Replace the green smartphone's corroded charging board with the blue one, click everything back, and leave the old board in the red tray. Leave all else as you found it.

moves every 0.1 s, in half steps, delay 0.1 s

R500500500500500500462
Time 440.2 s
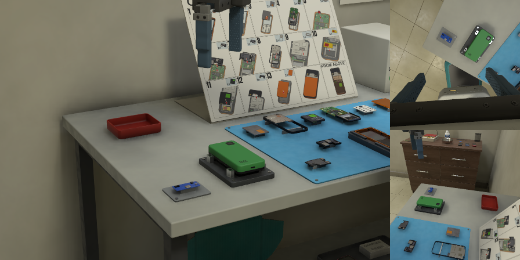C520 R511562510500600500545500589110e601497483

R503506506500504500500
R507516515500508500500
R513534530500516500500
R519552541500526500500
R520564548500532500500
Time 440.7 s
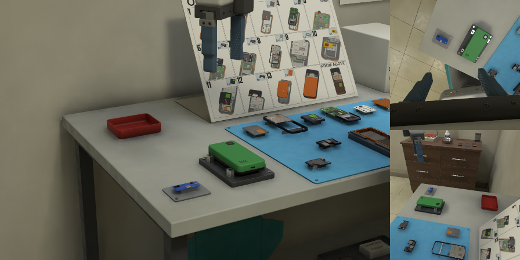C520 R513567514500600500552500585079e601497484

R522572549500534500500
R522578546500534500500
R520580542500534500500
R516582535501534499500
R512582528501532499500
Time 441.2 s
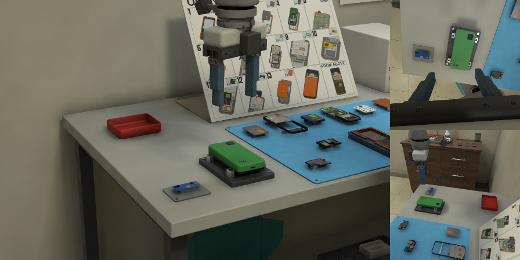C520 R519587526500600499576501565072e598497486

R509574517500528500500
R506560511501524501500
R503544506501518501500
R501532501500512500500
R500518500500506500500
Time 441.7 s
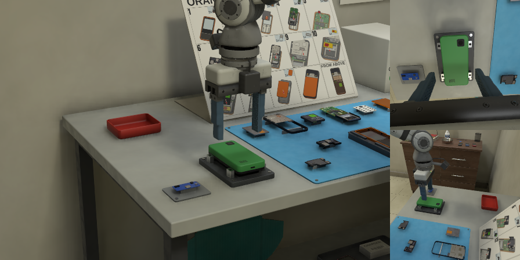C520 R520603529500600500588500547072e592498490

hold
R500500500
hold
R500500500500500500496
R499508504
R496522510
R497532511
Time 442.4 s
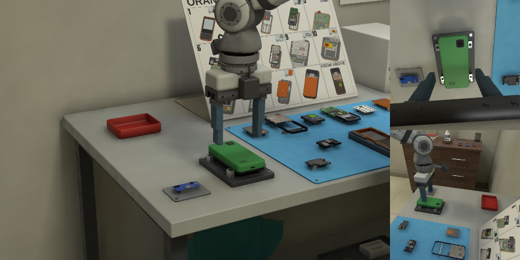C520 R520606530500600500589500546068e590499492

R497536509
R500532503
R500524500
R500512500
R500504500
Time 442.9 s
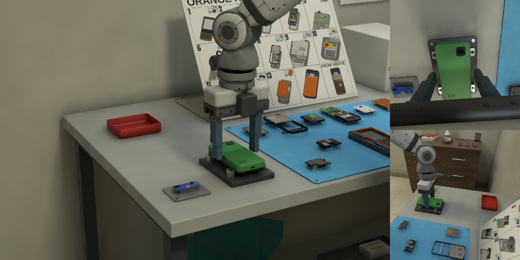C520 R520614531500600500589500546068e586500494

hold
hold
R500500500500502500460
R500500500500502500460
R500500500500500500460
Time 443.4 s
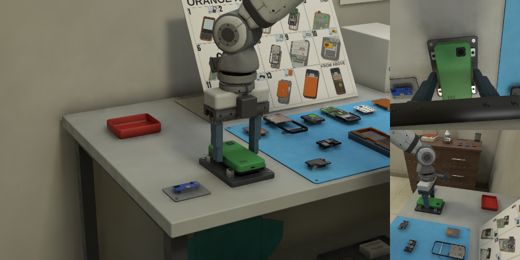C520 R520614531500600500589500545058e586501494

R500498500500500500460
R500498500500500500490
R500494500500500500490
R500484500500500500490
R500474500
R500466500
R495476520
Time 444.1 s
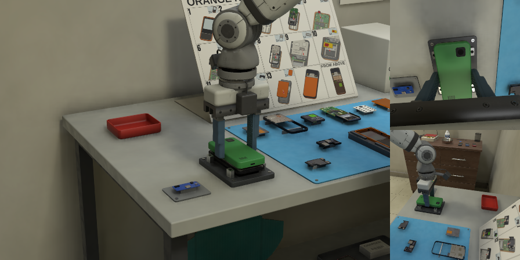C520 R520611531500600500589500545057e588500493

R488482547
R481488577
R476492596
R474500606
R473510608
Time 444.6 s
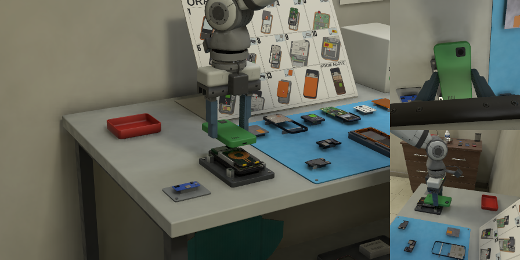C520 R516607545500600500589500545057e583502500

R477526592
R482542570
R489550543
R495548520
R499536504
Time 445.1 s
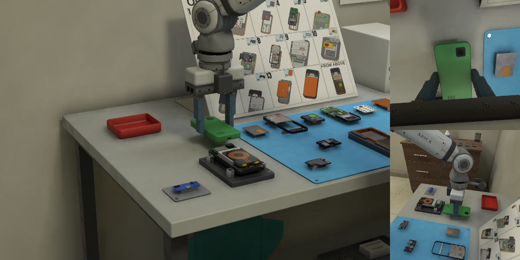C520 R511616567500600500589500545057e572511515

R499524499500498500500
R499512499
R500506500500500500500
hold
hold
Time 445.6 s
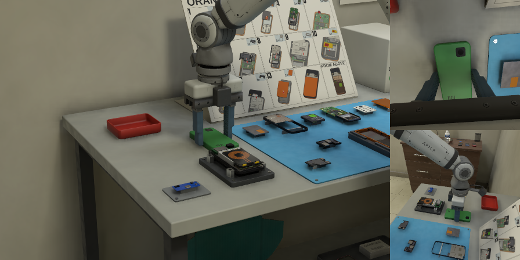C520 R510620567500600500589500546057e570512516

R500502500500500500511
hold
hold
hold
R501496499
R501482499
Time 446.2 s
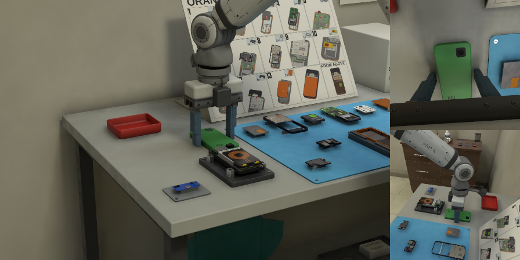C520 R510621567500600500589500546068e570512516

R503464494
R507446473
R515444445
R524460418
R529480402
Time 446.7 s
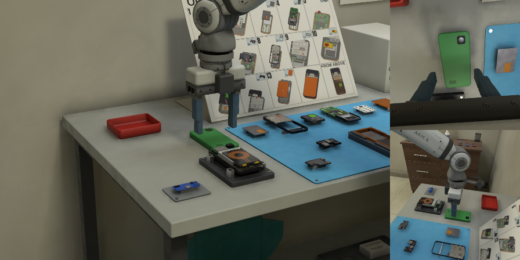C520 R512611562500600500589500546068e575508510

R530494395
R528498399
R526502411
R520506425
R516510443
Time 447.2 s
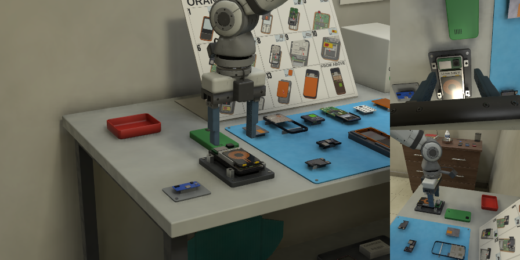C520 R520609534500600500589500546068e588500493

R509512462
R504516482
R501516493
hold
hold
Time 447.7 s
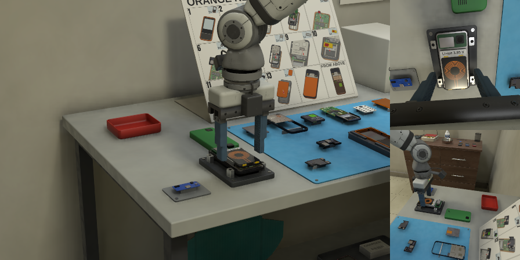C520 R522612527500600500589500546068e589499492

hold
R501500501500500500476
hold
hold
hold
hold
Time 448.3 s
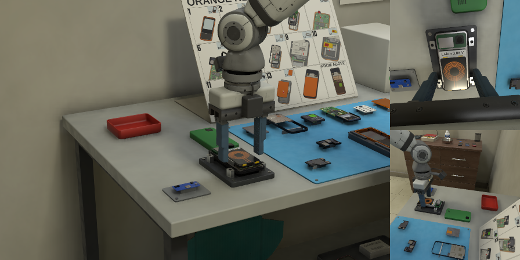C520 R522613527500600500589500546059e589499492

hold
R500500500
R500502500
R500504500
R500504500
hold
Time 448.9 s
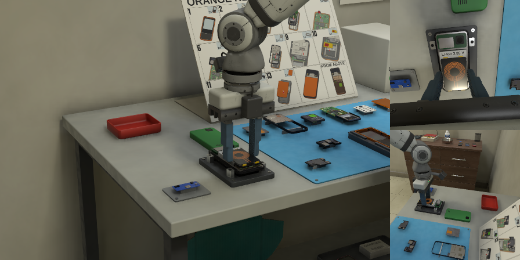C520 R522613527500600500589500546044e589499492

hold
R500504500500502500460
R500504500500502500460
R500504500500500500460
hold
R500502500
R500494500
R500484500
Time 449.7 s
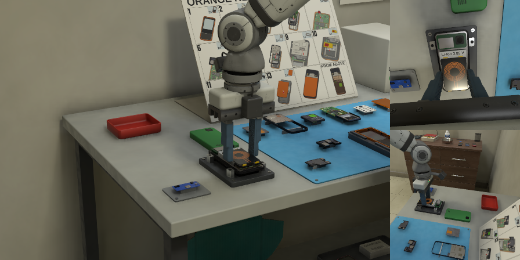C520 R522613527500600500589500545043e589499492

R499474501
R492474509
R471478527
R450484546
R431492564
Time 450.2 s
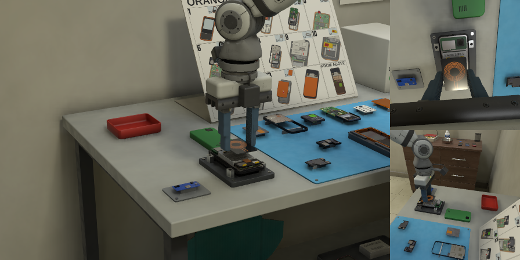C520 R518607531500600500589500545043e586500494

R423500573
R420510576
R426522567
R444540552
R464552534
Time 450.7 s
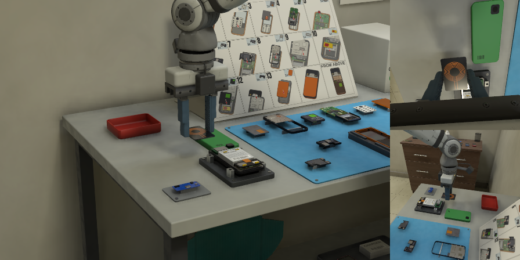C520 R500609547500600500589500545043e571508504

R483552517
R494544506
R500530500
R501518499
R501508499
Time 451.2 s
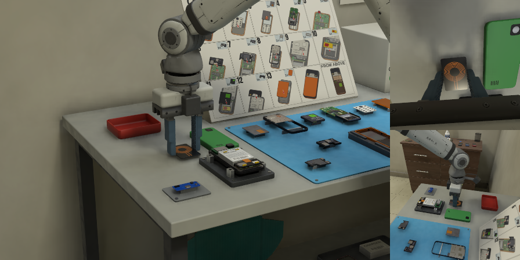C520 R495621552500600500589500545043e563514510

hold
hold
R500504500500500500513
hold
hold
hold
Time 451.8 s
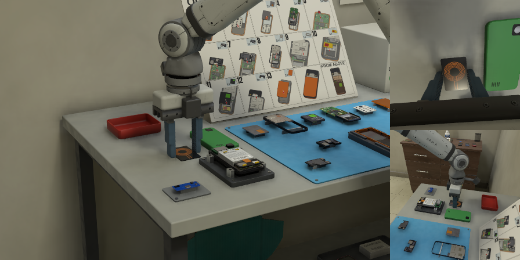C520 R495621552500600500589500545053e563514510

R501500499
R501488499
R504470496
R514448489
R529440476
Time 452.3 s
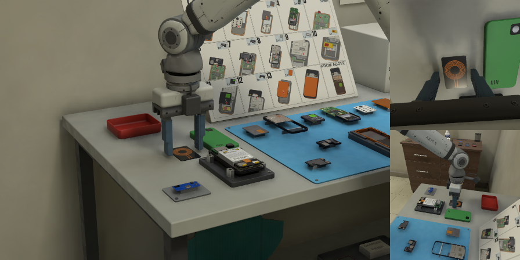C520 R496617552500600500589500545056e566512508

R550452457
R566472444
R573490440
R571498441
R560504447499500499500
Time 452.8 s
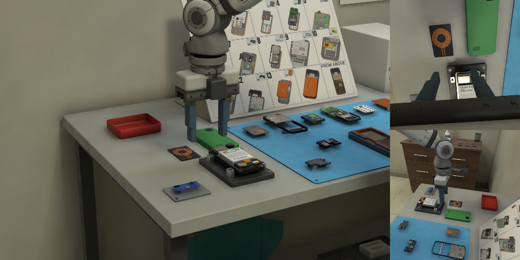C520 R511609539499600500589500545056e582502497

R548508457
R531516474
R518520487
R507520496
R501516499
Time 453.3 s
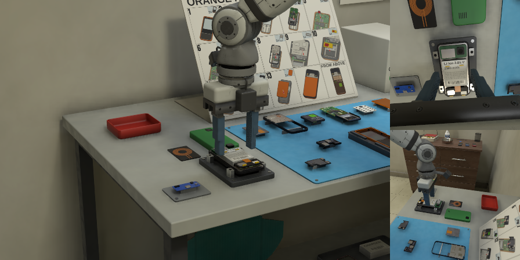C520 R520612532500600500589500545056e587500494

hold
hold
hold
R500500500500500500491
hold
hold
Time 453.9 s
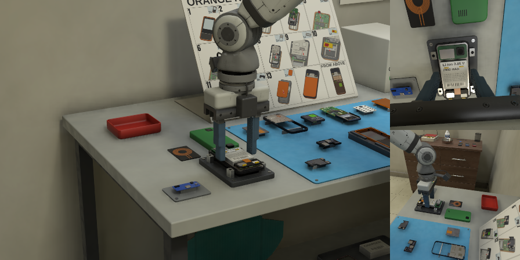C520 R520614531500600500589500545056e586500494

R500500500500500500491
hold
hold
R500498500
R500490500500500500491
R499480501
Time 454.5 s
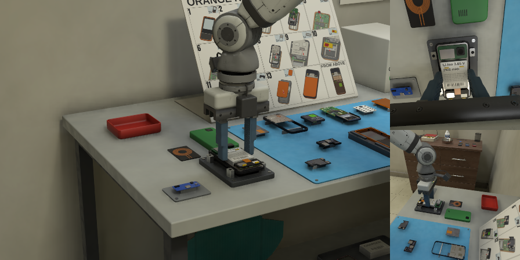C520 R520614531500600500589500545045e586500494

R492470500
R477474500
R445480502
R417488505
R395500507
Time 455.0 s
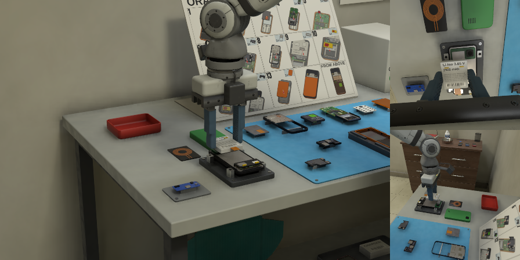C520 R509608532500600500589500545045e581502496

R393510507
R410528504
R432544504
R463548503
R484544502
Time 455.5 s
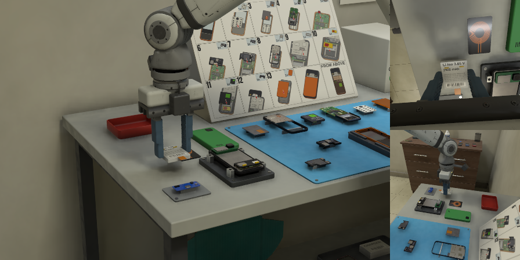C520 R489615533501600500589500545045e565510500

R499532499
R501520499
hold
hold
R500504500500500500512
hold
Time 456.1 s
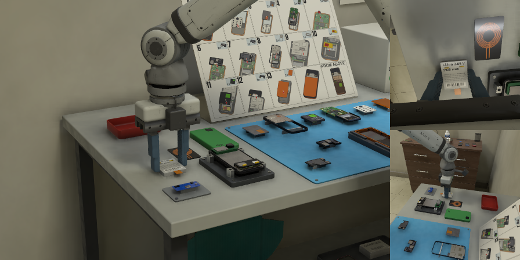C520 R489620533500600500589500545045e561512502

hold
hold
hold
hold
R500496500
R501482501
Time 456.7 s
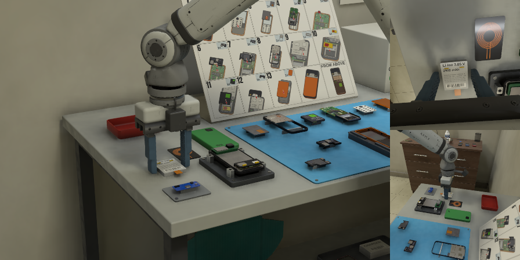C520 R489621533500600500589500545057e561512502

R507464499
R525448491
R551444482
R576458476
R594480472
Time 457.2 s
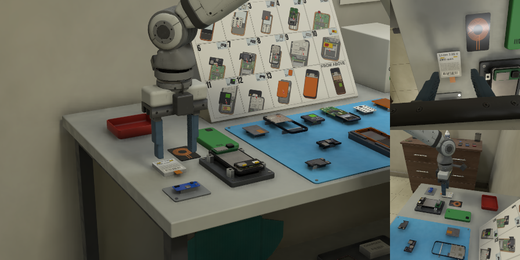C520 R494612531500600500589500545057e569508499

R600494469
R597500469
R585502471
R569506478
R548514485
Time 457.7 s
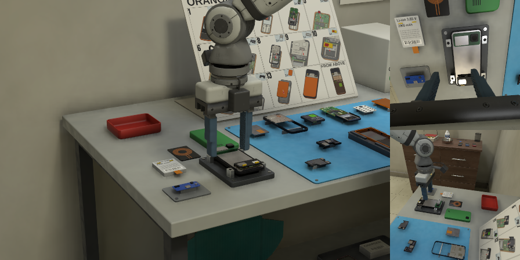C520 R520609523500600500589500545057e591499490

R528520491
R511520497
R503516500
R500510500
hold
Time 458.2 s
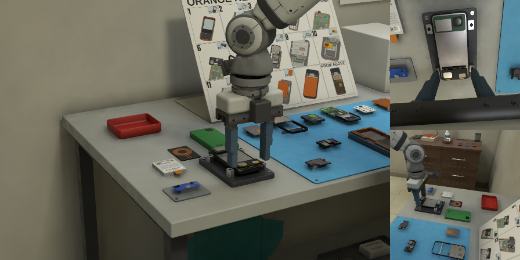C520 R525613522500600500589500545057e592498489

hold
R500498500500500500460
R500498500500500500460
R500498500500500500460
hold
R500500500500500500460
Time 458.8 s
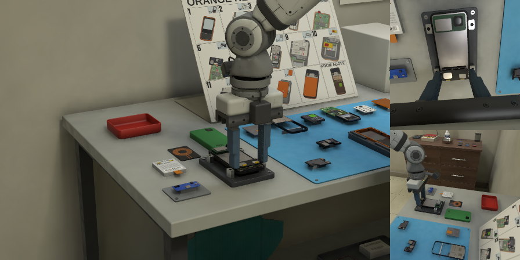C520 R525614522500600500589500545047e592498490

R500500500500500500490
R500500500500500500490
R500494500500500500490
R500486500
R501476499
R503464494
R512478476
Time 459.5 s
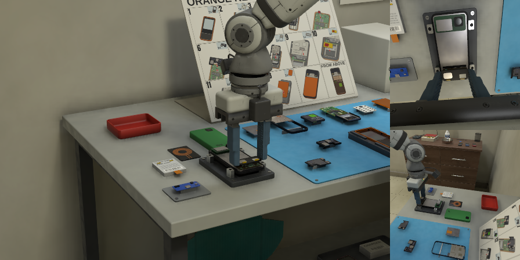C520 R525610521500600500589500545047e594498488

R525492452
R529518444
R521546459
R510558479
R503550491500500500500
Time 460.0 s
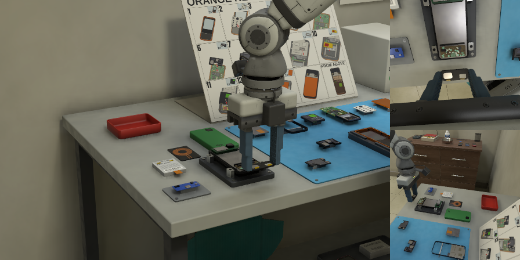C520 R530614511500600500589500545047e597497486

R501536499
R500524500
R500512500
hold
hold
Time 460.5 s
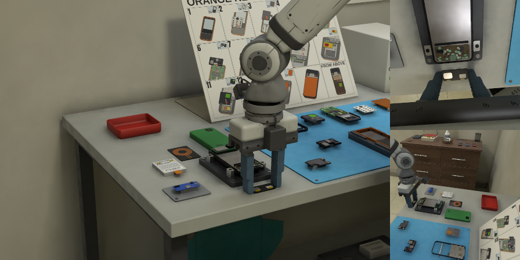C520 R530621511500600500589500545047e593498487

R501504501500500500510
R501504501500500500504
hold
R500504500
R497500497
R499486499
